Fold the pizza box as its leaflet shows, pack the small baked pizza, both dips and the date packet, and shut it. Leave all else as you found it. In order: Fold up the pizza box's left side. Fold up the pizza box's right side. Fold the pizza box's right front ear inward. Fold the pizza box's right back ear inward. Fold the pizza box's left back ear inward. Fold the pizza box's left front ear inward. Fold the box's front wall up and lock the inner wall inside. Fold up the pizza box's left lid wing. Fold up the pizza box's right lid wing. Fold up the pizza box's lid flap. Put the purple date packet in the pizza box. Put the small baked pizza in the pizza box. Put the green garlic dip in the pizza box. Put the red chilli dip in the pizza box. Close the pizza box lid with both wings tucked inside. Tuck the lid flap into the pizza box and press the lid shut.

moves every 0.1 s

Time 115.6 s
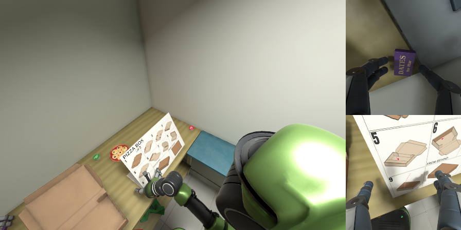C541 R466685321464575556575487565126t500425645i512574647m488573647e566656248 L288704276495598517405500469065t500541645i512460647m488460646e386634236 E467541

L502508500
L501503500
hold
Lt500496500i500504500m500504500
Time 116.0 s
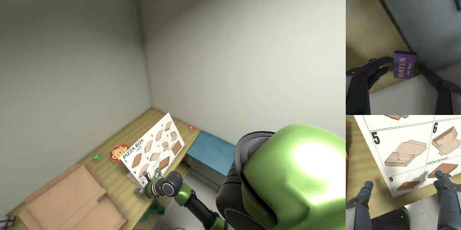C541 R466685321464574556575487565126t500425645i512574647m488573647e566656248 L288705276495598517405500469065t500541645i512460647m488460646e385634237 E467541

Lt500488500i500512500m500512500
Lt500488500
Lt500488500i500512500m500512500
Lt500488500i500512500m500512500
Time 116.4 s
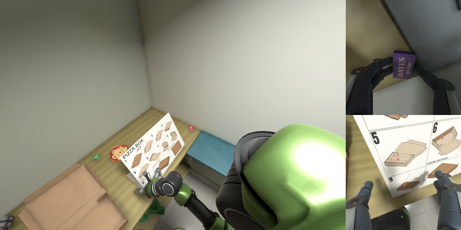C541 R466685321464574556575487565126t500425645i512574647m488573647e565656248 L288705276495598517405500469041t500529645i512470647m488471647e385634237 E467541

Lt500496500i500509500m500507500
Lt500498499i500501499m500502499
Lt500495497i500503498m500504498
Lt500491497i500504498m500506498
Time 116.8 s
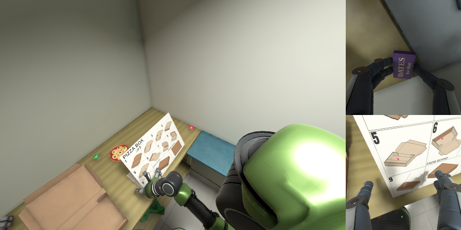C541 R466685321464575556575487565126t500425645i512574647m488573647e566656248 L288705276495598517405500469040t500528645i512471646m488472646e385634237 E467541

Lt500492498
Lt500492498i500506499m500508498
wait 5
L501496499
L501492499
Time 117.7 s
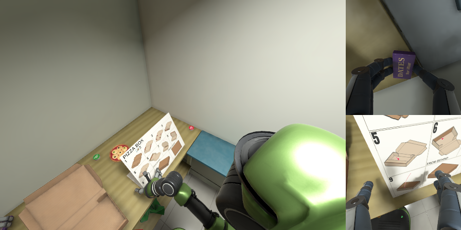C541 R466685321464575556575487565126t500425645i512574647m488573647e566656248 L289705276495598517405500469039t500527645i512471646m488472646e386634237 E467541

L501484500
L503476499499501500500
L513468495494503499500
L525461489488507497500
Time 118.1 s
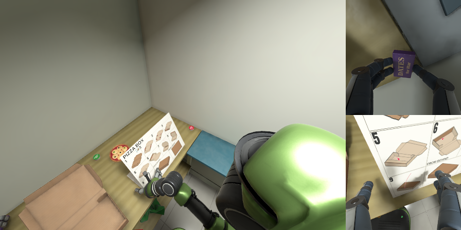C541 R466685321464575556575487565126t500425645i512574647m488573647e566656248 L291697275496599513404500471039t500527645i512471646m488472646e388636236 E467541

L539456482486510496500
L550452476487511496500
L559453472491513497500
L565456472495514498500
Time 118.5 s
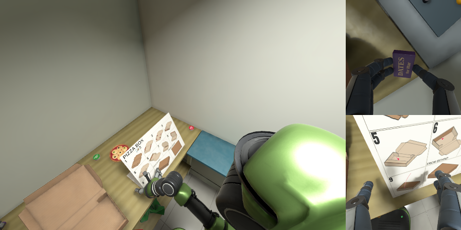C541 R466685321464575556575487565126t500425645i512574647m488573647e566656248 L307682266500600500401500484039t500527645i512471646m488472646e398645233 E467541

L570463476499516499500
L574469481501517500500
L578477489501518500500
L581484497501518500500
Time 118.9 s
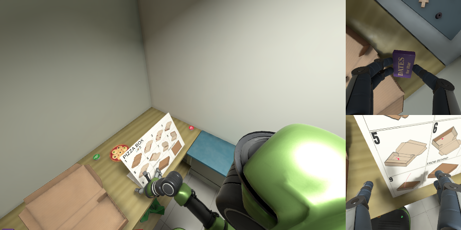C541 R466685321464574556575487565126t500425645i512574647m488573647e565656248 L332672261499600501400499504039t500527645i512471646m488472646e415655225 E467541

L581492507500517499500
L581498515500517499500
L579503521499517499500
L579506524499517499500
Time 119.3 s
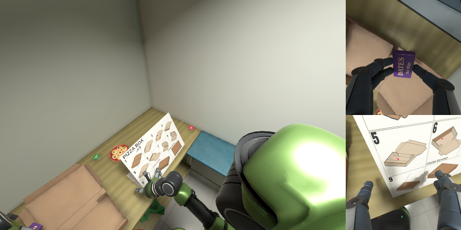C541 R465685321464574556575487565126t500425645i512574647m488573647e565656248 L358671266499600500403499523039t500527645i512471646m488472646e433661219 E467541

L578508527499517499500
L577510528499517499500
L577512528499517499500
L576515528501518499500
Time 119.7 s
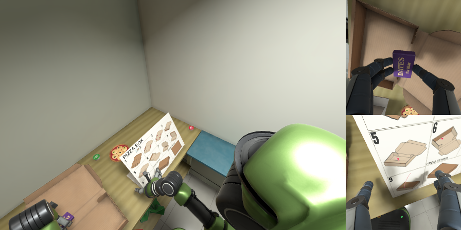C541 R465685321464575556575487565126t500425645i512574647m488573647e565656248 L384675276499600498409500542039t500527645i512471646m488472646e445662211 E467541

L575521527505519497500
L571526525509518495500
L561528521512515492500
L549528516512512490500
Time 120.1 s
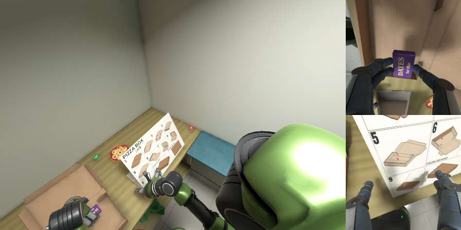C541 R465685321464574556575487565126t500425645i512574647m488573647e565656248 L407683284505600507420499559039t500527645i512471646m488472646e451662199 E467541

L531533510509507492500
L515539505
L505541502503501498500
L501539500
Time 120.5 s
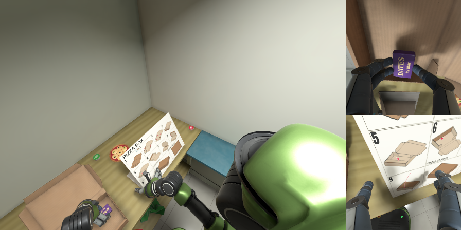C541 R465685321464574556575487565126t500425645i512574647m488573647e565656249 L413696286511599513422500563039t500527645i512471646m488472646e454660192 E467541

L501532500
L501524499
L501515500
L500508500
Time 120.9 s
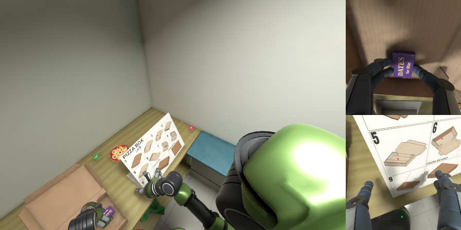C541 R465685321464574556575487565126t500425645i512574647m488573647e565656249 L413704287511598513422500563039t500527645i512471646m488472646e455660190 E467541

L500503500
Lt500494499i500504499m500505499
Lt500498500i500501500m500502500
Lt500501500i500499500m500499500
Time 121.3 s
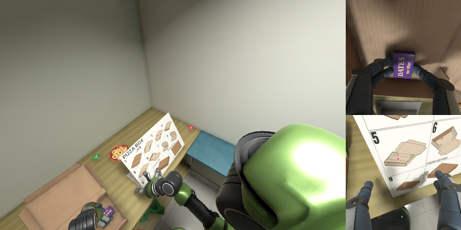C541 R465685321464574556575487565126t500425645i512574647m488573647e565656249 L413704287511598514422500563040t500528645i512471646m488472646e455660190 E467541

Lt500502500i500498500m500498500
Lt500503500i500496500m500497500
Lt500504500i500495500m500496500
Lt500507500i500495500m500494500
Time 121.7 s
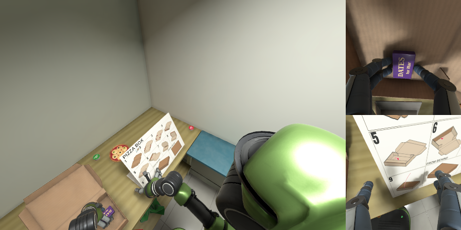C541 R465685321464575556575487565126t500425645i512574647m488573647e565656248 L413704287511598514422500563047t500532645i512467646m488468646e455660190 E467541

hold
hold
Lm500498501
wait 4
L500495499
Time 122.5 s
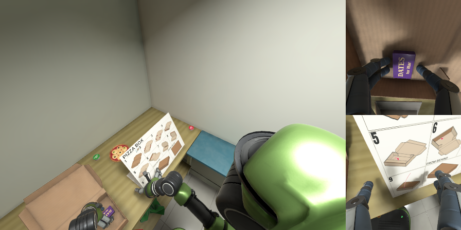C541 R465685321464574556575487565126t500425645i512574647m488573647e565656249 L413704287511598514422500563056t500537645i512464646m488464647e455660190 E467541

L500489499
L500478499
L501468500
L501460500
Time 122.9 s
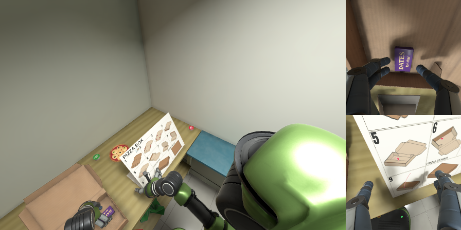C541 R465685321464574556575487565126t500425645i512574647m488573647e565656249 L413697287511598514422500563056t500537645i512464646m488464647e455660190 E467541

L501458500
L501470499
L501484499
hold
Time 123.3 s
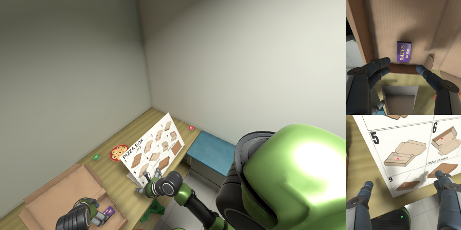C541 R465685321464574556575487565126t500425645i512574647m488573647e565656248 L413687286511598514422500563056t500537645i512464646m488464647e454661193 E467541

hold
L500499500
hold
Lt500504501i500496501m500497500
L500500499t500521502i500479502m500480501
Lt500545495i500461497m500456495
